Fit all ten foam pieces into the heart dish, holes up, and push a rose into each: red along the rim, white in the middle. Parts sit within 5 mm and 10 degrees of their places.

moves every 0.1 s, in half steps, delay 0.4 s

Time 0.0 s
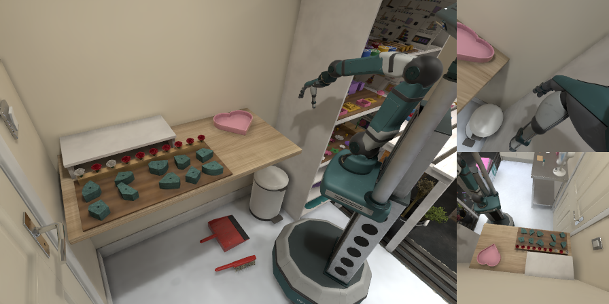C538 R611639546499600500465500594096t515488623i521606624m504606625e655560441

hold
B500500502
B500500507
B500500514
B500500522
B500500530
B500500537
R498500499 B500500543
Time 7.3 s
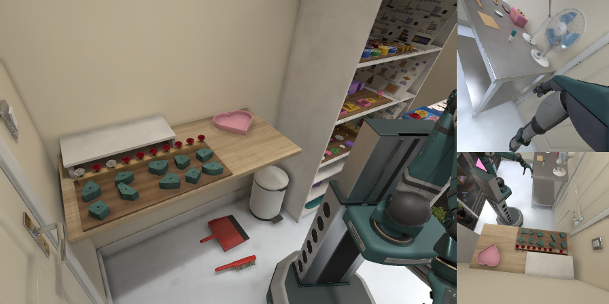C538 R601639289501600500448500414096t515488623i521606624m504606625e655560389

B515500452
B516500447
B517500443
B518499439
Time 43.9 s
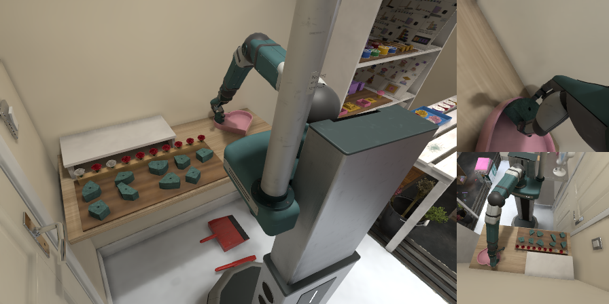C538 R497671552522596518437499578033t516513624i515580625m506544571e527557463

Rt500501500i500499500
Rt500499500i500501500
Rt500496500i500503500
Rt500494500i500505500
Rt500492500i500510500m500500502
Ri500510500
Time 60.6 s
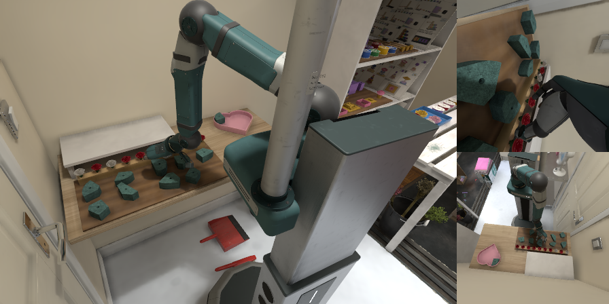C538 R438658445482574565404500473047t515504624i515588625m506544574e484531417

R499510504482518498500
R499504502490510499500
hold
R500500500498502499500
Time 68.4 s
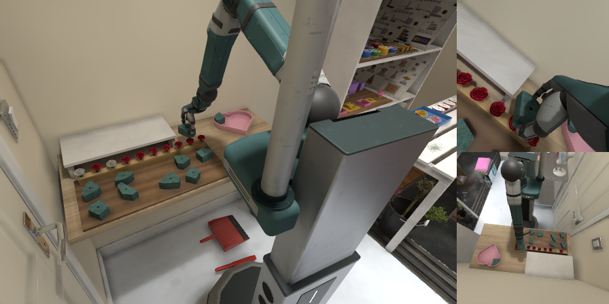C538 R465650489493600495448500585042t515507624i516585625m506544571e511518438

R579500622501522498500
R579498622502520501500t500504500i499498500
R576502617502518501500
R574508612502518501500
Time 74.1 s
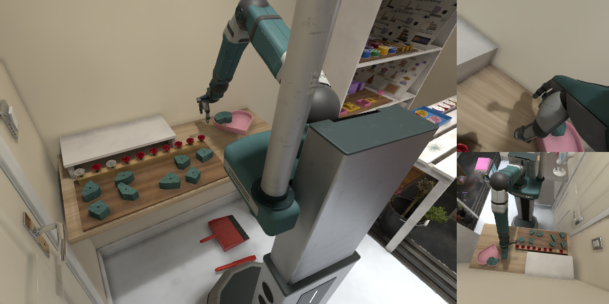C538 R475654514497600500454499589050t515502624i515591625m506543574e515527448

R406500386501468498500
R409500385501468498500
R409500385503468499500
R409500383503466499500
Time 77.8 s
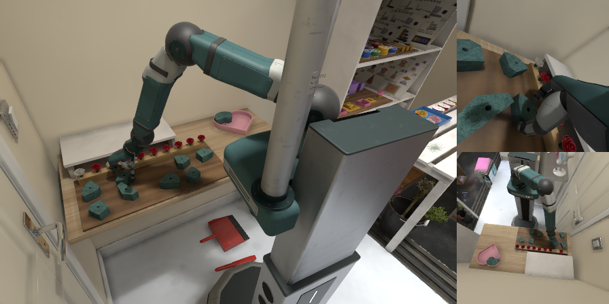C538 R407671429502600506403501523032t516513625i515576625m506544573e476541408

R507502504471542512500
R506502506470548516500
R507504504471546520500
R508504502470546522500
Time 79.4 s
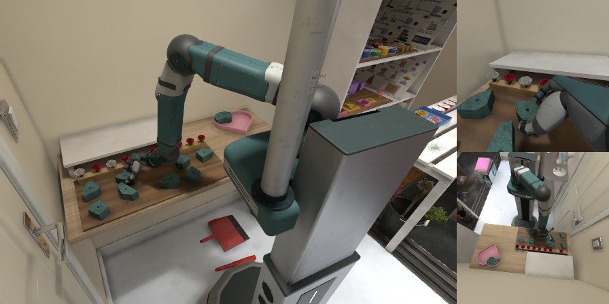C538 R409672429441574469454500589029t515515625i515574625m506544570e476549413

Rt500502500i500499500
Rt500499500i500501500
Rt500497500i500502500
Rt500495500i500504500
Rt500490500i500511500m500500501
Rt500493499i500511500m500500502
Rm500500503
Rt500499500
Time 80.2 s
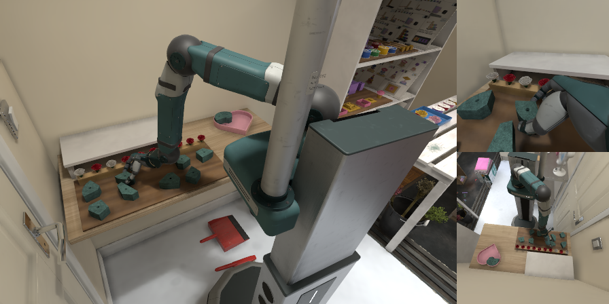C538 R409672429441574469454500589032t515513625i515576625m506544570e476549413

Rm500500502
hold
R500498500
hold
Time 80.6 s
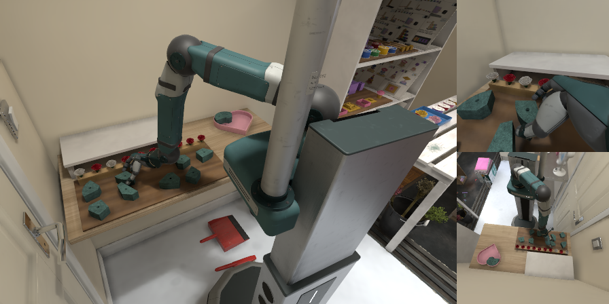C538 R409672429441574469454500589044t515506624i515586625m506544573e476549413

R500490500
R500478500
R500470500504496495500
R501474498509490486500
R499480497513484479500
R499488496517478474500
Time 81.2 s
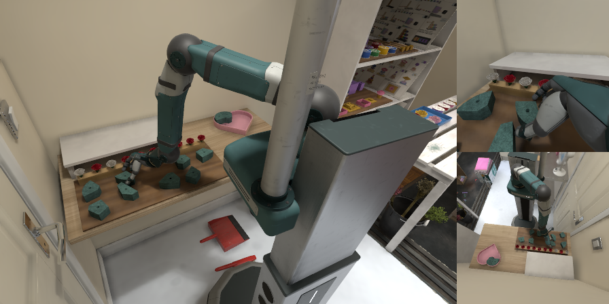C538 R409670429441574469454500589044t515506625i515587625m506544574e476548413

R501500496517476474500
R501510498512480481500
R501520498508488488500
R500526500
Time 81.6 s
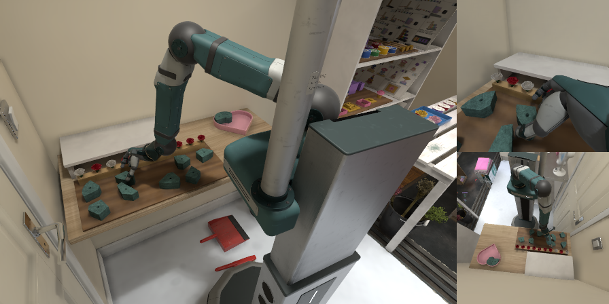C538 R410666428451582470447500585044t515506625i515587625m506544574e477541412

R500522500
hold
hold
hold
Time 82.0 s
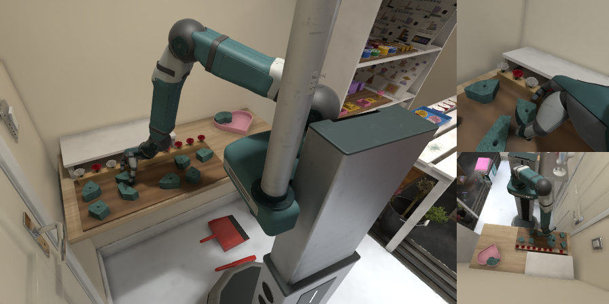C538 R410669428466590472437500578044t515506625i515587625m506544574e478540411

Rt500510499i500487500
hold
Rt500510500i500488500
Rt500510500
Rt501500500i501498500m500500499
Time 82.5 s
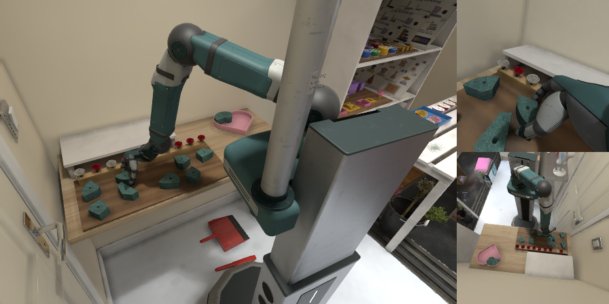C538 R410671428466590472437500578044t515506625i515587625m506544574e477542411

Rm500500498
R502502501499504504500m500500497
R502504501493510508500t500503500i500496500
R504506499488518517500
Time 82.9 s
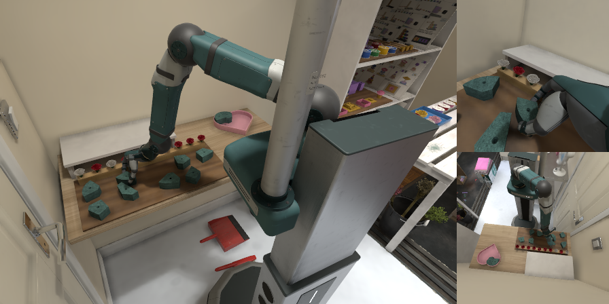C538 R410671428466590472437500578030t514515625i515576625m506544574e477542411

R506504500483524526500m500500499
R508504501483524528500
R506506500486518523500
R504504499491510516500
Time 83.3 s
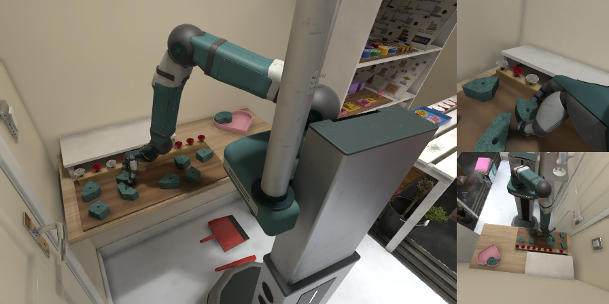C538 R410671428462588472440500580031t516513624i516575625m506544571e477543412

hold
hold
R500500500500500500500
hold
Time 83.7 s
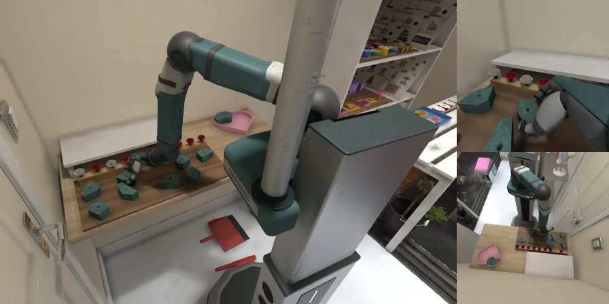C538 R411671428442576469453500588030t515514624i515574626m506544570e476549412

hold
Rt500501500i500499500
Rt500499500i500501500
Rt500498500i500502500
Rt500495500i500504500
Rt500490500i500512500m500500501
Rt500492500i500512500m500500502
Rt500496500m500500503
hold
Rm500500502
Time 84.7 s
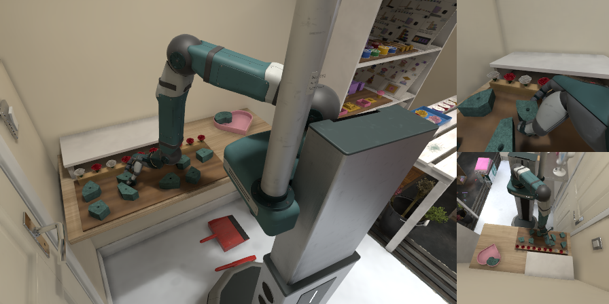C538 R411672428441574469454500589032t515513624i515576626m506544570e476549412

R500498500
R500488500
R500474500
R498468499504496493500
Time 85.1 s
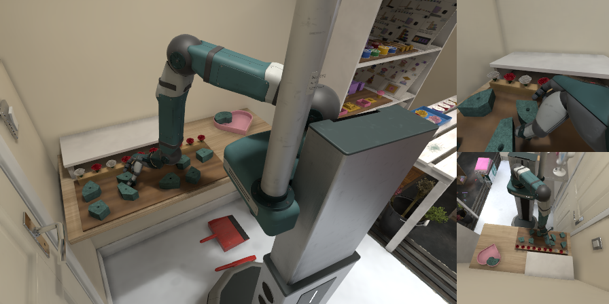C538 R411672428441574469454500589045t515506624i515588626m506544573e476549412

R496474501510486480500
R492482499518476470500
R490490499526466464500
R488494498531456462500
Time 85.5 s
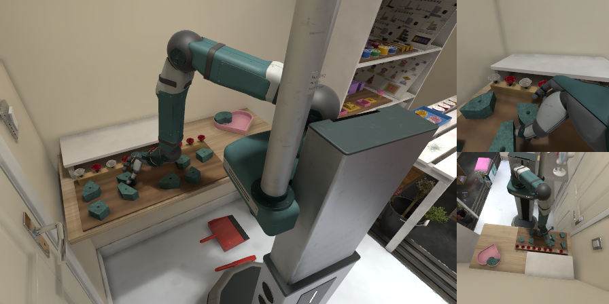C538 R411668428441575469454500589045t515506624i515588626m506544574e476546412

R488496498533450462500
R489494496536446467500
R491496495536444472500
R494498494536442478500
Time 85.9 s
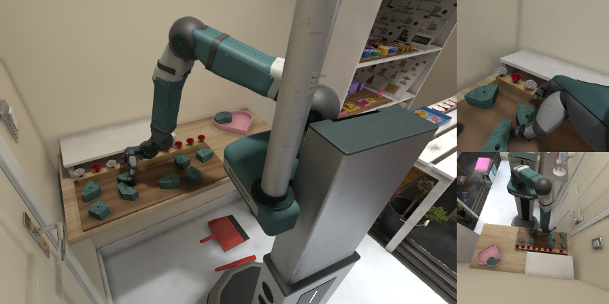C538 R410666428464589472438499578045t515506625i515588626m506544574e478539411

R494498494537442482500
R496498492540442487500
R498500493540442492500
R499502491541442496500
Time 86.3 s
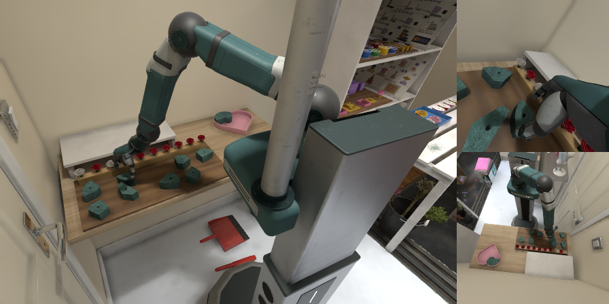C538 R409666428494599489413500549045t515506625i515588626m506544574e478536409

R501502492544444499500
R501502492547446504500
R502504492549448509500
R504506493548454513500
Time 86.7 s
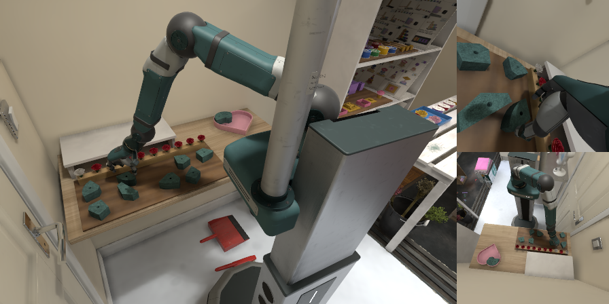C538 R408665428500598520400500504045t515506625i515588626m506544574e478536406

R506506494548460515500
R504510495541468517500
R503516497533478515500
R502524501520488510500
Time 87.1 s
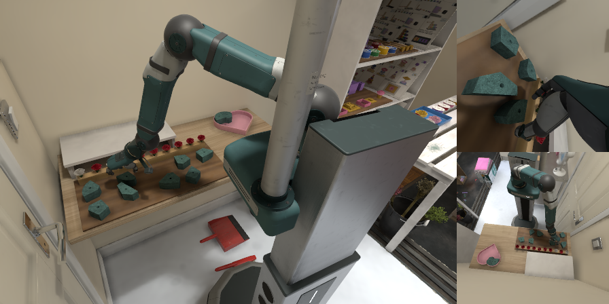C538 R408666427485587547404499471045t515506625i515588626m506544574e477537405

R502528501
R502524501
R500512500500500500500
R500502500
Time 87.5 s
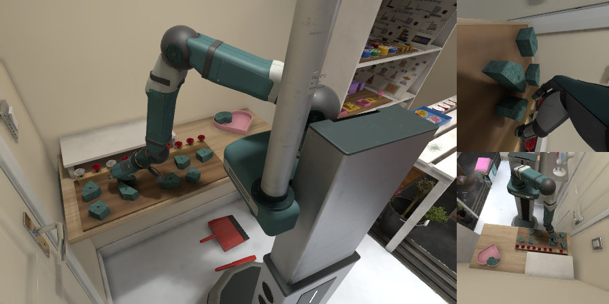C538 R408667427466570563412500452045t515506625i515588626m506544574e475542404

hold
hold
hold
Rt500511500i500490500
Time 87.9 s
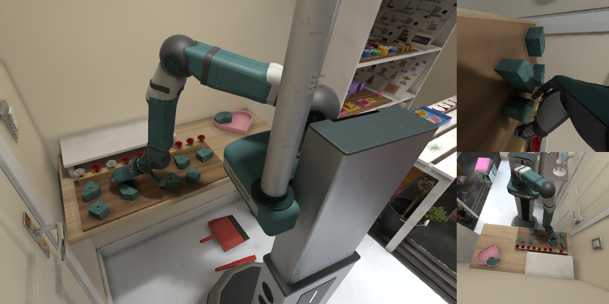C538 R408671427465569564413500451045t515506625i515588626m506544574e473547404

hold
Rt500510500i500490500
Rt500509500i500490500
Rt500508500i500494500
Rt500499499i500497499m500500499
R499500502496502499500m500500498
R499500502489506494500m500500497
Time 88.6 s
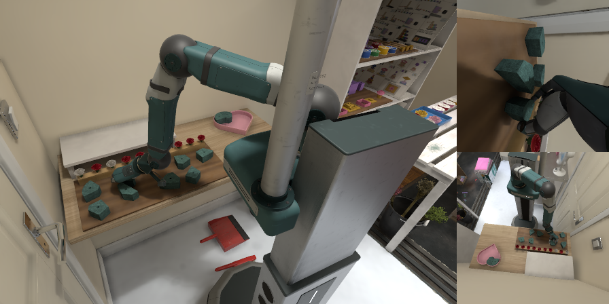C538 R408671427465569564413500451030t515516625i515578626m506544574e473547404

R498498506480514490500t500503500i500496500
R498496508469522486500m500500498
R497496510461530483500
R498496508459536485500t500503500
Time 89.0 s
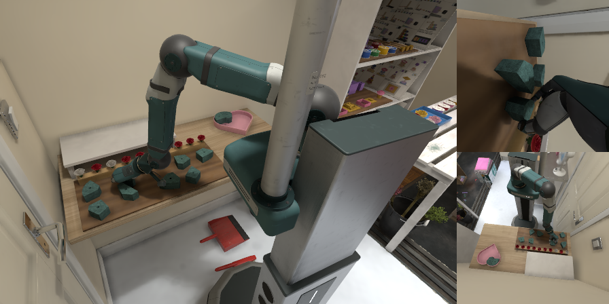C538 R408671427465569563412500452030t515515624i515576625m506544573e473547404

R499496508457540489500t500504500
R499496508461542492500
R499496510462544494500
R501498509463546499500
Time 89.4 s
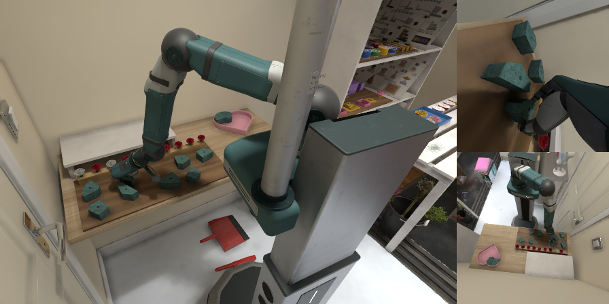C538 R408671428481583552406500465029t515516624i515575626m506544571e475543405

R503498509464546501500
R504498508465546504500i500496500
R504498508468546507500
R506500508470544509500
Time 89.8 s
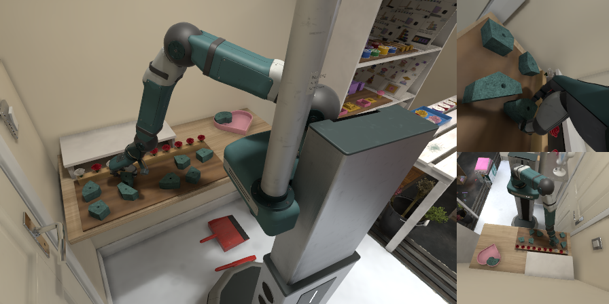C538 R409671429498596529400500494027t515517624i515575626m506544570e476541407

R506502506476538509500
R505502504483528507500
R503500503490516505500
hold
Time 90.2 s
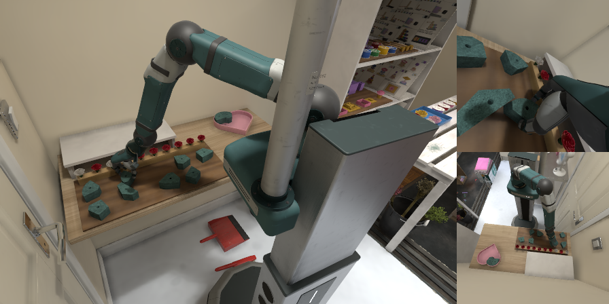C538 R409671429501600504404500527027t515517624i515574626m506544570e477541409

hold
hold
Rt500502500i500499500
Rt500499500i500501500
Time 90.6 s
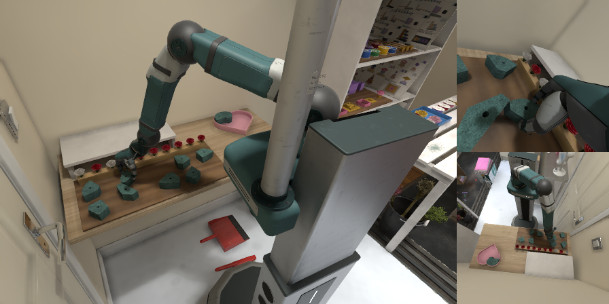C538 R410671430495599491412500547026t515517624i515573626m506544570e477541410

Rt500498500i500502500
Rt500495500i500504500
Rt500491500i500511500m500500501
Rt500493500i500509500m500500502
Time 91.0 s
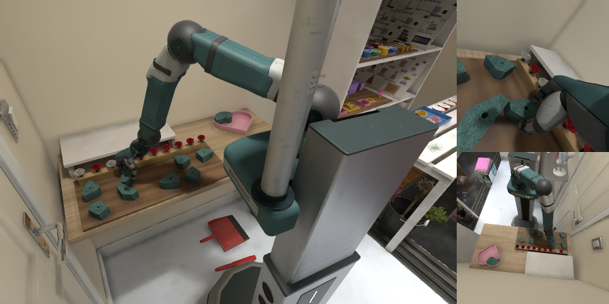C538 R410671430495599491412500547026t515517625i515573626m506544570e477541411

Rt500498500m500500503
Ri500501499
Rm500500502
hold
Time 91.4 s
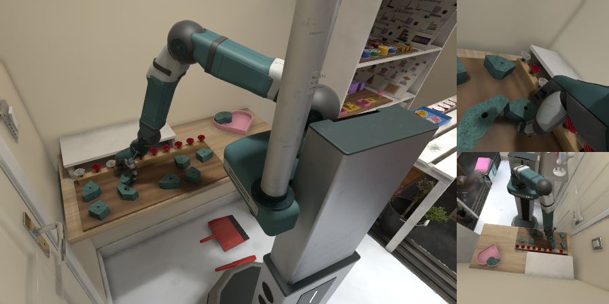C538 R410671430495599491412500547039t515509625i515583626m506543571e477541411

R500490500
R500476500
R501470498503494497500
R500476494508484494500
R499484491515474492500
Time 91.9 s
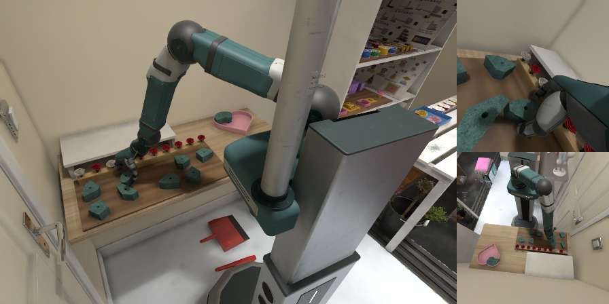C538 R410671430495599491412500547038t515510625i515584625m506543574e477541411

R498494487519468492500
R498504487519470493500
R499514489516476497500
R499522496511484499500
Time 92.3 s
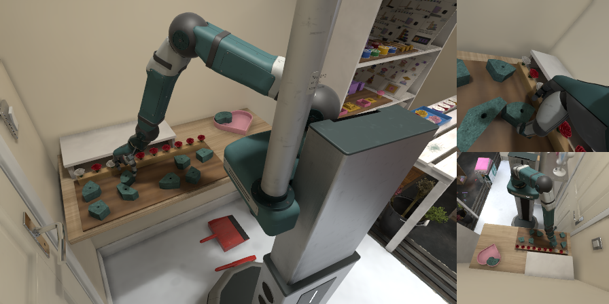C538 R410666429498600495409500541038t515510625i515584625m506543574e478536410

R501526498
R501520498
R500508500
hold
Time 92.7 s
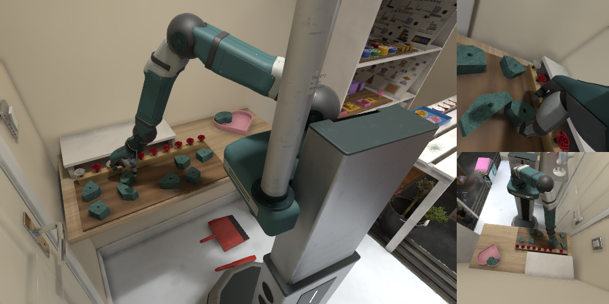C538 R410667428502600507403500522038t515510625i515584625m506543574e478537408

hold
hold
Rt500511500i500487500
hold
